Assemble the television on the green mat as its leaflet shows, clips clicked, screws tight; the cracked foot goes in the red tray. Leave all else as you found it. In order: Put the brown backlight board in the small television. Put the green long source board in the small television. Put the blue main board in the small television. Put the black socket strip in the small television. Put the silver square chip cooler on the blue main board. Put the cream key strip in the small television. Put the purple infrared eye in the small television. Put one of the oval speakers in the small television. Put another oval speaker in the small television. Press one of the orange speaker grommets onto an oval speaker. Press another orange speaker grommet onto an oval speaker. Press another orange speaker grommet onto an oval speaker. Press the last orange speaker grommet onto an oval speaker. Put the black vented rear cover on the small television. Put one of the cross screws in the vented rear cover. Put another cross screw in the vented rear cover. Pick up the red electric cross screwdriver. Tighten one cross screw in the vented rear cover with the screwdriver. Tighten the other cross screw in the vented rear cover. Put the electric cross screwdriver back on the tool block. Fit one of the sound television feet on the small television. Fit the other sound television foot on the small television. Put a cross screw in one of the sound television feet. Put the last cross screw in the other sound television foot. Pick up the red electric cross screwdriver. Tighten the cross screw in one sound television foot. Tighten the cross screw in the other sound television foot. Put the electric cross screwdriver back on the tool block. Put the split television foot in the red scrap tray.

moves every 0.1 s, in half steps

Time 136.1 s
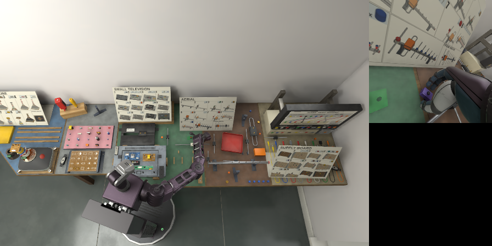C564 R545927419500600500574500567032t512517604i520562605m505561605r492534555l482533550e523861339

hold
hold
hold
Rt500506500i500494500m500495500
Rt500504500i500496500m500497500
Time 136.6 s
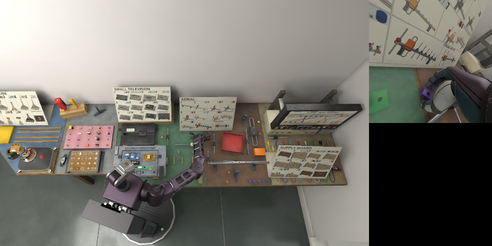C564 R545927419500600500574500567027t512519604i520559605m505559605r492534555l482533550e523861339

Rt501510498i499495499m500496499r500500499l500500499
Rt500504500i500494500m500496500r500499500l501500500
Rt500503500i500495500
Rt500501501i500496500m500497501r500500501
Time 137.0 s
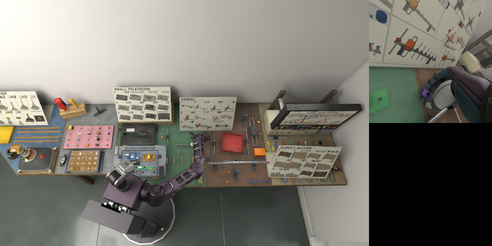C564 R545927419500600500574500567016t513525604i520553605m505555605r492533555l483533550e523861339

Rt500502501i500497500m500496501
Rt500503500m500496500
Rt500506498i499496499m500497499r500500499l500500499
Rt501515495i499493498m500494497r500500497l500500498
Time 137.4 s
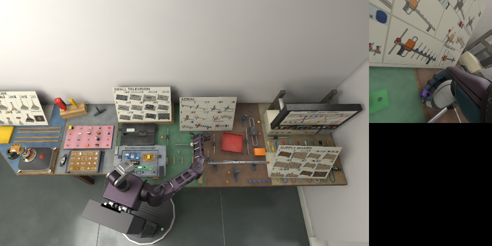C564 R545927419500600500574500567013t513526605i520552606m505552606r492534556l483533550e523861339

Rt502519492i498490496m500492495
R498490499t502519492l500500498
R499476497500498500500t502520492i498488496m500490496r500500498l501500498
R499450497r500500498e523470491
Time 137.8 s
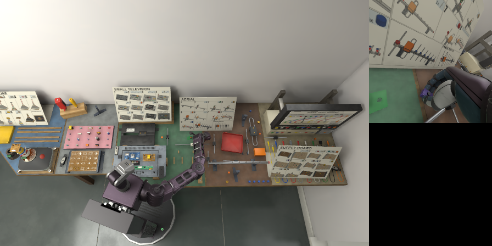C564 R545925419500600500574500567011t513528604i519551605m506552604r492534553l482533547e524860338

R497430496r500500498l500500498e528462485
R491410491500498500500r500500498l500500498
R485404481500494500500
R479412467500488500500t502518493i498490496m499492496r500500498l500500498
